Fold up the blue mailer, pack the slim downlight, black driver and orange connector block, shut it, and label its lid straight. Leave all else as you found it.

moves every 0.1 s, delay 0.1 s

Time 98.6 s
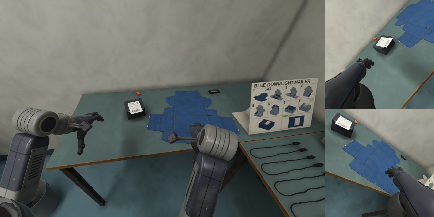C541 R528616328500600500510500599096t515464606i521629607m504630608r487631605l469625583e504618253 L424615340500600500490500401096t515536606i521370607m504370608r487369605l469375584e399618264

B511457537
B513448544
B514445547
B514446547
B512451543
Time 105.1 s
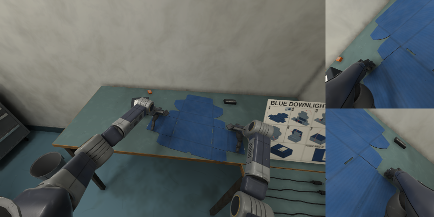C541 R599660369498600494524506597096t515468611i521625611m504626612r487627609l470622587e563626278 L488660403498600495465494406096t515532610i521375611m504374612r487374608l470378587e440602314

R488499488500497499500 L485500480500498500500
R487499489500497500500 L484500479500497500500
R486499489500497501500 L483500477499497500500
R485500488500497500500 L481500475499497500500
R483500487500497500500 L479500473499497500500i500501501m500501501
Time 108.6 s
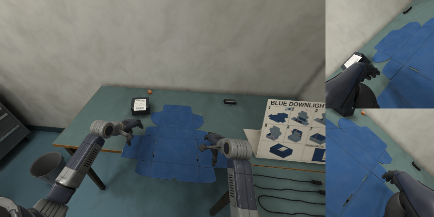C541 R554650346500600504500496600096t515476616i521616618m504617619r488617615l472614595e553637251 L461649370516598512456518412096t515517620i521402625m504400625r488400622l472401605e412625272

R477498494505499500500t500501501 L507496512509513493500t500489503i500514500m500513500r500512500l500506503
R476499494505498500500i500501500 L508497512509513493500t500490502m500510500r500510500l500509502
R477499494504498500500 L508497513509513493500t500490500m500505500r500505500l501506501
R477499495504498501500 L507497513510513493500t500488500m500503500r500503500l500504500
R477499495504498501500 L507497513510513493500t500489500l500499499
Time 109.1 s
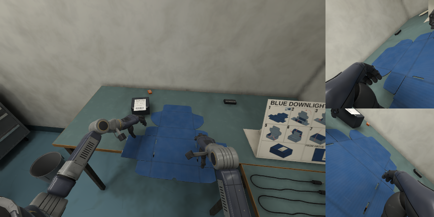C541 R541649343500599512497488599096t515478617i521616618m504616619r488617616l472614595e552638244 L465647378532592523440539430069t515500624i521416625m504416625r488415622l473417611e411623276

R476499494504499500500 L508497513509513493500t500496500i500503500m500502500l499497498
R476499493504499500500 L508497513509513494500t500483500i500510500m500505500r500501500l499497498
R477498494504498500500 L507497512509513494500t500497500i500502500m500501500l499497498
R477498494504498500500 L507497513510513493500t501483498i500506499m500503499l499497498
R476499494505498500500 L508499512509513493500t500504500i500494500m500497500l499496498
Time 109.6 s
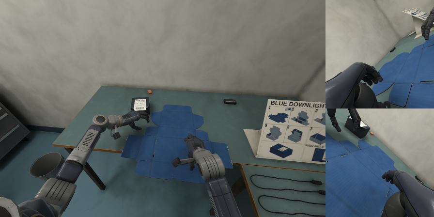C541 R528649341499598520494480598096t515478617i521616618m504616619r488617616l472614595e553638239 L469646386550582527431557455050t515486625i521422625m504420625r488416622l473418611e414620286

R477499495505498500500 L505508507506508496500l499496498
R479501495504499500500 L502517502l499496498
R487512496 L501517499l499497498
R496523498 L501511498l499497498
R500522499 Ll499497498
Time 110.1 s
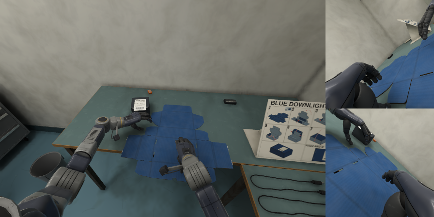C541 R518652339499597526492474596096t515478617i521616618m504616619r488617616l472614595e554637235 L471652389557577528430563466056t515489625i521417625m504417625r488416622l473418611e420617294

R501516499 Ll499496498
R501511499 Ll499496498
R501508499 L501500499l499496498
R501504499 L505501498l499496498
L509501498t500501499l499497498
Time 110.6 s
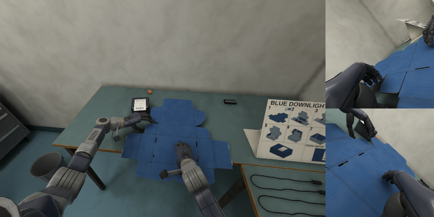C541 R518659339499597526493474596096t515478617i521616618m504616619r488617616l472614595e555637233 L472652389556578528430563466056t515488625i521417625m504417625r488416622l473418611e420618294

L510501498l499497498e501499501
R501501500499500500500 L509501498t500502500l499497498
R501500501493500500500t499499500 L506500498t500503500l499496498
R500499502487500500500 Ll499496498
R500499503484500499500 Ll499496498
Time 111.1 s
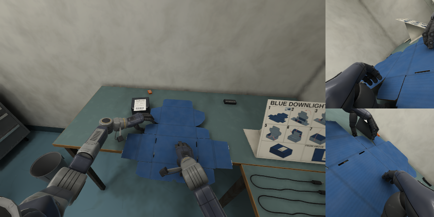C541 R518660339499598518493482598096t515477617i521616618m504616619r488617616l472614595e554637235 L475653389556578528430563466056t514489624i521417625m504417625r488416622l473418611e421618294

R500500503484499499500 Lt502503500l499496498
R501500501485499499500 Lt502503501l499497498
R501501500487500499500t500501500 Ll499497498
Rm500500501 Ll499497498
L502502499l499496498
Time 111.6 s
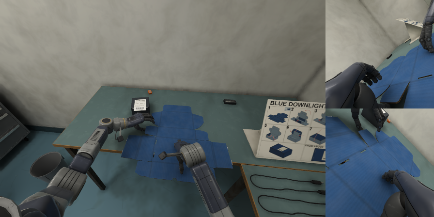C541 R518658340501600494492506600096t515477617i521616618m504617618r488617616l472614595e551637252 L475652389556578528430563466056t514489624i521417625m504417625r488416622l473418611e421618294

R501507498498500500500 L505504499t503503500l499496498
Rm500500502 L508505499499500501500l499496498
L512497498498500503500l499496498
R501506499m500499502 L517485498497500504500t504502501l499497498
L521476499497500506500l499497498
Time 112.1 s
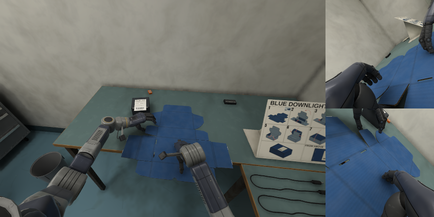C541 R518658340501600495492505600096t515478617i521616618m504617619r488617616l472614595e551637252 L479651389553580527428560464060t515493624i521417625m504417625r488416622l473418611e421618294

Rm500500502 L525475499497500508500l499497498
L531481498495500510500t502497500l499496498e496485515
L535489498494500512500t501496500l499496498e499481520
L536497498494500513500l499496498e506480523
L533502498495500512500t500496500l499496498e510482522
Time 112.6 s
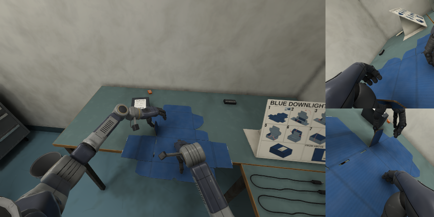C541 R517658340501600495492505600096t515478617i521616618m504617619r488617616l472614595e551637252 L494642388537591519418542460059t517492625i521417625m504417625r488416622l473418611e419612300

Rm501500501 L520502499497499507500l499497498e508489513
L503500500499499501500t500496499l499497498e502498502
L481497500503500492500l499497498e492511487
L463496501507500486500t499497499l499496498
L459498502507500485500l499496498
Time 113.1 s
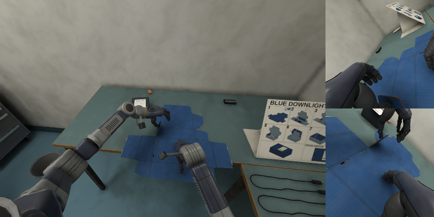C541 R517658340501600496492505600096t515478617i521616618m504617619r488617616l472614595e550637252 L494642388536591518418540459055t516488624i521417625m504417625r488416622l473418611e420608304

L464500502506500488500t499501500l499496498
L468494502504500492500l499497498
L471488502502500496500l499497498
L482490501t500501500l499497498
Ll499496498
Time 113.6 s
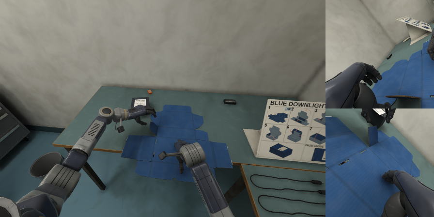C541 R517658340501600495492505600096t515478617i521616618m504617619r488617616l472614595e551637252 L477639389550582526426557464056t515488624i521417625m504417625r488416622l473418611e416615295

Ll499496498
Ll499496498
L501500500l500496498
Ll500497498
R503498500497499500500t500508505i500491506m500492506r500492505l500492506 L500498492498496501500t500508500i500492500m500492500r500492500l500493498e492503491
R507484503499497501500t500512506i500488507m500488506r500488506l500489508 L499494477496489503500t500517500i500484500m500484500r500485500l499487496
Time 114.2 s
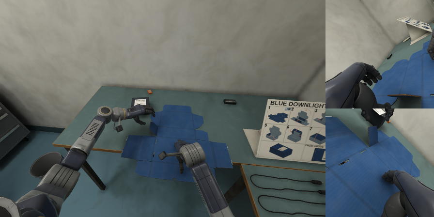C541 R517658340501600495492505600096t515478617i521616618m504617619r488617616l472614595e551637252 L476638389550583526426556463056t515489624i521417625m504417625r488416622l473418611e416615295

R514474509503494503500i500485506m499486505r500488505 L498489466494483505500t500523499i500483500m500477500r500477499l498479491
R526479518510487506500t500513503i500485502m500486501r500488502l500490506 L499485460494480506500t500524495i500476493m500475495r500479497l498475487
R537489527515482509500t500510502i500490501m500488501r500488501l500492504 L503487459494480505500t500518494i500482493m500482494r500482494l500482490
R543495531516480510500i500488500m500488500r500488500l501491504 L514496463494482504500t500511495l500489493
R544496533517480509500t500501500i500488500m500488500r500488500l501491504 L523504468495484504500t500505497
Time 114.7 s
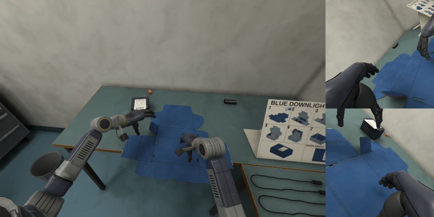C541 R528649349492599507474492596086t515495624i521595625m504597625r488599622l472598605e552637253 L475634372534589530437546437096t515518620i521389621m504387622r488389619l472393600e409622275

R543496533518481509500i500490500m500489500r500489500l500491503 L530510471495486504500m500499499l499497497
R542495533518481509500t500506500m500495500r500495500l500492502 L533514471496487504500
R542495532518480509500t500512500m500496500r500496500 L533515471496487504500
R540495531517481509500 L531513473496488504500l499497498
R533495526515484508500t501500500i500498500 L526512477497490503500
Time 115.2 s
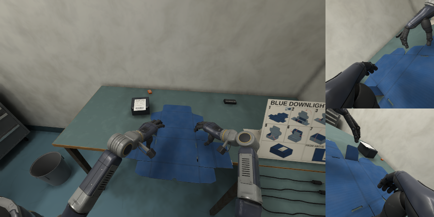C541 R550647368468590530446457572066t515502625i521583625m504584625r488585622l473586610e559633266 L490639355521593529455536418096t515522618i521384619m504384619r488383616l472389598e426634262

R527497522512487506500t501511500i500492499m500496499 L521510481498491503500
R523500519510489505500t500504500i500500499m499500500 L520510481497492503500l500499499
R513509511507493503500t500513499i500495500m500497500 L525512477497491503500
R503518502t500499500i500504501m500502501 L527516476497489503500
R499518498m500502500 L518521484498493502500
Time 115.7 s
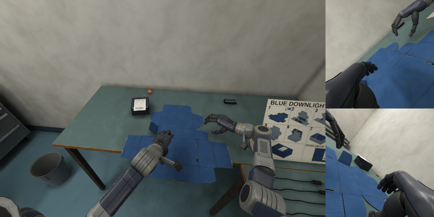C541 R563647380450577538438437547052t515513625i521580625m504581625r488584622l473585610e572619284 L504646344510596526469528409096t515523618i521384619m504384619r488383616l472387596e436636259

R498511498i500504500 L505525494
R498505499 L499522498e503501485
L498515499500500500500e502500491
L499511500e503500493
R498500499 L500509500t499500500e503501494
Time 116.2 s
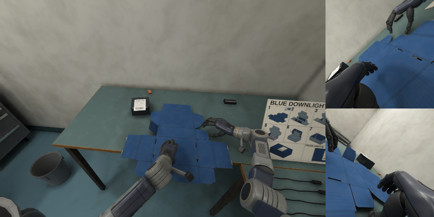C541 R563652380450577539438437547056t515512625i521583625m504583625r488584622l473585610e572619285 L509657340507597525474526407096t516523617i521384618m504384619r488383616l472388597e439637255

R495500499
R491501500t499499499
R489501500
R490500500t500498500 L499500499499500500500
R494500500 L499501501493500502500
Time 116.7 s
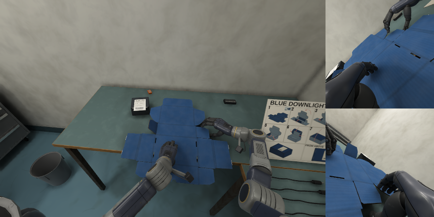C541 R561653381450578538438437547056t514512624i521583625m504583625r488584622l473585610e570620285 L509659340507597525474526407096t515523618i521384618m504384619r488383616l472388597e440637254

Rt501498500 L499501503487500504500t500500499
L500499504485500504500
L500499502484500504500
Rt501498500 L500500501485500504500t499499500
L500501500488500504500
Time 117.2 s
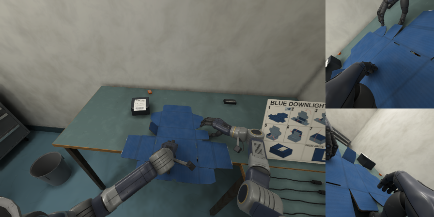C541 R559652381450578538438437547057t514511624i521583625m504583625r488584622l473585610e570620284 L509660340502600506473506404096t516523617i521384618m504383619r488383616l472388597e435632276

Rt502498501 Lt500500501
R498501499 L499505499m500501502
R495504500 L499506499498500500500
R491505500499500499500
R488496501497500498500t503498500 Lm500501502
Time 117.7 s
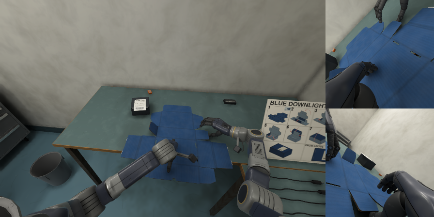C541 R559652381450578539438437547057t514511624i521583625m504583625r488584622l473585610e570620285 L509658341498600495474494404096t515523617i521384618m504383618r488383616l472388597e436630283

R484485502496499497500 L499506499
R479476504496500495500t504500500
R474475504495500493500 Lm501500502
R469481504494500491500t502502500
R466489505492500489500t501503500
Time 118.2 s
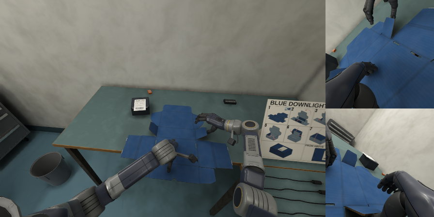C541 R550645382457585532433447551060t516507624i521583625m504583625r488584622l473585610e566622284 L509658341498600495474495404096t515523618i521384618m504384619r488383616l472388596e436630283

R464498505491500488500t501504500
R464505506491501488500
R466513506490501487500t501504501
R469520505490500488500t500504501
R475524504493500491500
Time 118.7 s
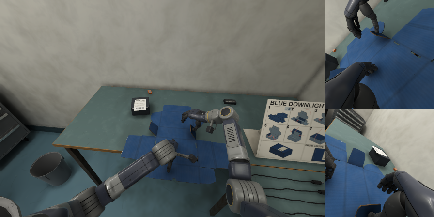C541 R532646384479596517423473558058t516509624i521583625m504583625r488584622l473585610e560619289 L509658341498600496474495404096t515523618i521384618m504383619r488383616l472388596e436630283

R483525502495500494500t500503500
R492516501498500497500
R499504500t500501499
R508493498502500503500t500503499
R517480497505500507500
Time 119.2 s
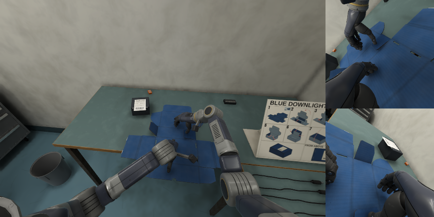C541 R525654386489599509421486560058t516510625i521583625m504583625r488584622l473585610e557616293 L509658341498600496474495404096t515523618i521384618m504383619r488383616l472388596e437630283

R528470495509500512500
R534471493511500515500t499500500
R536477493511500514500t499498500
R533482494509500511500
R527479496505500507500
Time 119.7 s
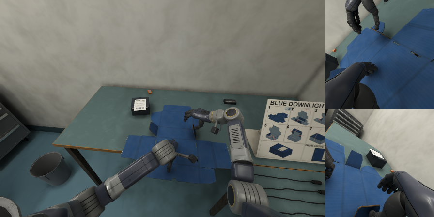C541 R539641383469592524427461556055t515513624i521583625m504583625r488584622l473585610e562621287 L509658341498600496474495404096t515523618i521384618m504383619r488383616l472388596e436630283

R520475497503500504500
R511483499 Lm501500501
hold
R500500500
hold
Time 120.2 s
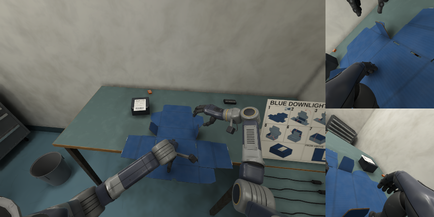C541 R548632383463588529430453553057t515511624i521583625m504583625r488584622l473585610e566620287 L509658341498600496474495404096t515523618i521384618m504383619r488383616l472388596e436630283

R499500496t500497500i500502500m500502500r500502500l500502500 L499506498t500501499i500498499m501498500r500498498l500497497
R494503477501503501500 L499501498t499502498i500498498m501498499
R488507456502506502500 L499495498e499495510
R485509446503508503500 L500492499t500501499i500499499m500498499r500499500
R485508445503508503500 L499492500499502500500t501498501i500504503m499505503r500503503l499507505
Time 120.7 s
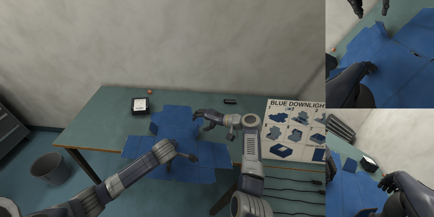C541 R545634372463587532433451556061t515509624i521584625m504585625r488585622l472587610e562628275 L509657340498600494474493404096t514524616i521383617m505382619r487382614l473387596e436629283

R485508445502507502500 L497495504500511499500t501489507i500511507m499510506r500511507
R485509446502507502500 L495498510500520499500t500493504i500502501m500503501r500506504l499501501
R485509447502507503500 L495499513501525499500t500481505i500508502m500505501r500505503l499498499
R486509448502507503500 L495499513501526498500t500498500i500504502m500504502r500503502l499499499
R486509447502507502500 L495499512501525498500t500492503i500503502m500502501l500502501
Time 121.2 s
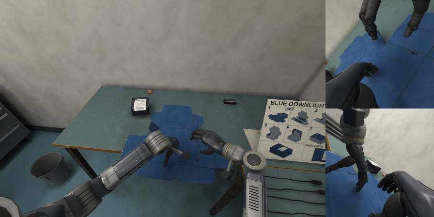C541 R538638343465584542444445562061t515509624i521584625m504585625r488585622l472587610e551638240 L507655344497600494449493414096t515514621i521389621m504388621r488389619l472393600e432627286

R485509446502507502500 L495499512501525498500t500479504i500509503m500504501
R485510446502507502500e474472429 L495499512501525499500t500501501i500501501m500499500r500501500e488486516
R487515450502507503500 L495499512501525499500t500492500i500507502m500505501e489484518
R492540469 L495500512501526498500t500512497i500499500m500503502r500503500l500503502
R497563488 L496500513501526498500t500510497i500497499m500501501r500500499l500499500
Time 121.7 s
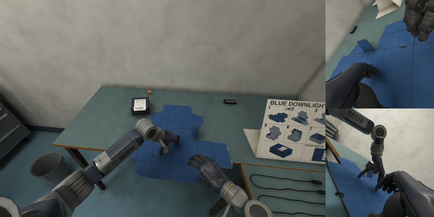C541 R531644315468580551456440567061t515509624i521584625m504585625r488586622l472587610e539625201 L505654352497600497415496447095t515504625i521396624m504392624r488392621l472395601e425620293

R501556502500500500500 L497500513501525499500t500511498r500499500l500499500
R502534510 L496499513501525499500
R502513517 L495498512501526498500
R502501522m500499500 L495499510501524498500
R501498516 L498505506501514499500
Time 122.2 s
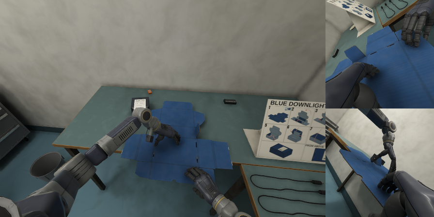C541 R530666317468579551457439567061t515509624i521584625m504586625r488586622l472587610e539627203 L502654359499600499400499493096t515513623i521393623m504393625r488392621l472395602e427612303

R501500505 L500512502501505500500
Rm500499501 L500516499
L500517499m500499501
L500513499
R500504501m499496502
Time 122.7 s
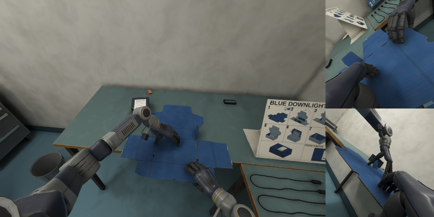C541 R531664322467579552457438566063t515508624i521586625m504587624r488586622l472587610e541629207 L502658362502600501400502506096t515513622i521393623m504393624r488392621l472395602e430611306

R500495500498501499500
R500485499498502499500 Lm500498501
R500477500499503500500m500498500 L499512498
R501475500499504500500m500501499
R501473503499505500500
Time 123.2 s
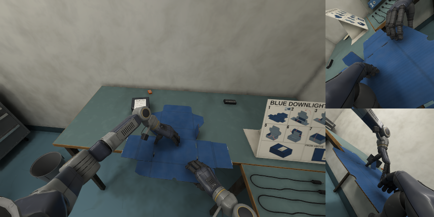C541 R531659321470580552459439568061t515508624i521585625m504583626r488586622l472587610e540628205 L502658362503600501400503507096t515514622i521393623m505394624r488392621l472395602e430611306

R501472508499505500500t499502500
R502472514496506499500t499504501 Lm499497502
R501473520493506497500t499506501 Lt500498501
R501478525488506495500t499507501
R502485528483507493500t500508500
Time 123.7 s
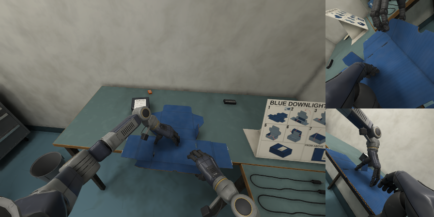C541 R532644327477583550465445576066t515504624i521585625m504585625r488586622l472587610e541630209 L502658362503600501400503506096t515514622i521393623m504393625r488392621l472395602e429611306

R504492532481507493500t500509500
R504499535481506493500t500510500 Lm499496501
R504506536482504493500t500511500
R503512536482502494500
R502516532485500495500t500510500
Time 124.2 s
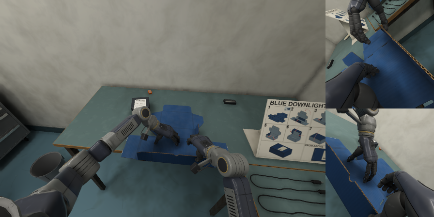C541 R533642343493597522468477592064t515506624i521585625m504585625r488586622l472587610e555638243 L502658362504600501400503506096t515513623i521393623m504393625r488392621l472395602e429611306

R502518526490500497500t499510500
R502519519494500499500 Lm499496500
R502518514 Lt500500499
R502518509t498513500
Rt497518500
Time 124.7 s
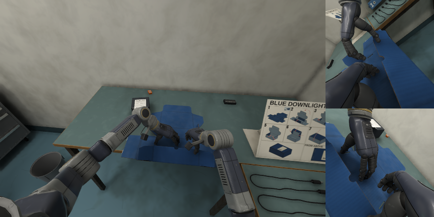C540 R534648355499600505469495595068t517502624i521585625m504585625r488586622l472587610e560634262 L502658363503600502400503506096t515513623i521393623m503392625r488392621l472395602e430611306

R502508498t496521500 Lt501501500m500498500
R501498489t495522499 Lt501496501i500502500m501502500
R499489478508499503500t495522499 Lt501488503i500506502m501504501
R498482468516499505500 Lt500479504i500510503m500506501
R498484462520498507500 L500512497499500503500t500473504i499511503m499508502
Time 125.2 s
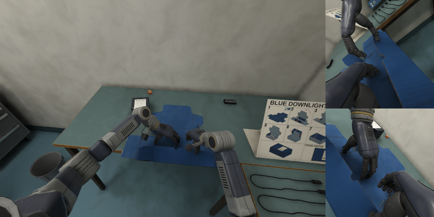C541 R534646350498600508469492595055t514515624i521585625m504585625r488586622l472587610e559636257 L502658362503600501400503506096t516514622i521395624m505393624r488392621l472395602e429611305

R498490462519498507500t500503500 Lt499476505i500508502m499507502
R498496464517496507500t501499500 Lt500485504i500502501m500504502
R498498468516494506500t501495500 Lt500489503i500504501m500509501r500504500l500501501
R499499478511496504500t502492501 Lt500491502i500502500r500513500l500509505
Rt502490501 Lt500494502i500501500
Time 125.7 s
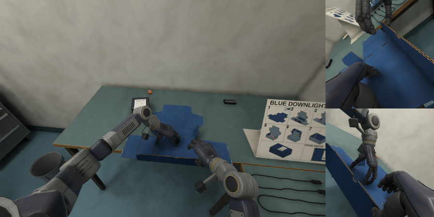C541 R532640334485591538467460585049t513521624i521585625m504585625r488586622l472587610e545635220 L502658362502600501400502507096t515508624i521401626m504394624r488392621l472395602e430611306

Rt501491501 L498513498t500495501i501500500m500507501
Lt500496501i501499500
R500501500500500500500t500497500 Lt500501499i500493498m500498501r500488500l500491495
Lt500502499i500493498
R506500499499500500500t501501500i500499500r500498500l500498500
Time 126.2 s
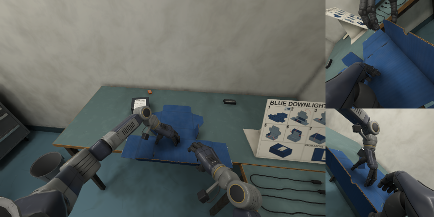C541 R532639330483588544466453582061t514509625i521585625m504585625r488586622l472587610e543633216 L502658362502600501400502507096t515509624i521401626m504396624r488402621l472403606e430611306

R522500499497502499500t501510499i500494500m501497500 Lt500502500i500497499
R536500499495504498500t500501500i500499500m501500500
R542500498494504498500t500499500i500499500m500499500 Lm500497501
R538505499494503498500i500502500 Lt500502499
R523520504496502499500t500499500
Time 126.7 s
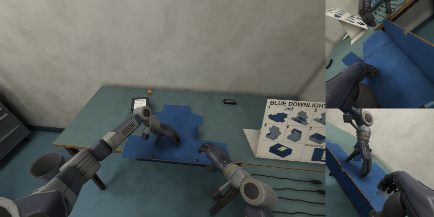C541 R546639329486591539469459586056t515512625i521582625m504584625r488584622l472585610e543635221 L502658362502600501400502506096t515510624i521394624m504396624r488393621l472397603e430611306

R509528511495501499500
R502518519486500495500
R501503526481500493500
R503498526486504495500
R503499522493507498500
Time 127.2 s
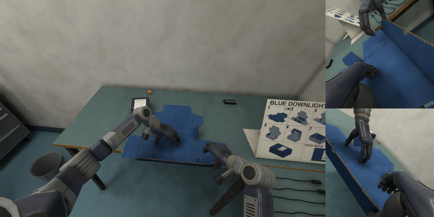C541 R552648336493598520468479592058t515510625i521583625m504583625r488584622l472585610e551638236 L502658362502600501400502506096t515510623i521394624m504395624r488393621l472397603e430611306

R501500521495509499500
R497500521495511499500
R492498519494513498500
R486495514494514499500t499502500e508496522
R479493509494514499500t499503500
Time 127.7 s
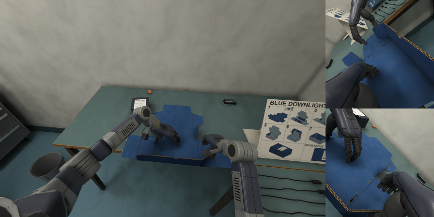C541 R552648347499600507486493599059t515509625i521583625m504583625r488584622l472585610e556637251 L502658362502600501400502506096t515511623i521394624m504395624r488393621l472397603e429611306

R472494504495511500500
R466497498497506500500t501502500
R467500492
R471503487t502501500
R477507483
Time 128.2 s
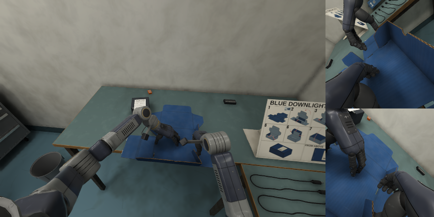C541 R537645347501600500502500600056t513512624i521583625m504583625r488584622l472585610e556635258 L502658362502600501400502506096t515511623i521394624m504395624r488393621l472397603e430611306

R484508483t503500500
R490507486
R495504492t503498500
R501500501
R511494514t501497500
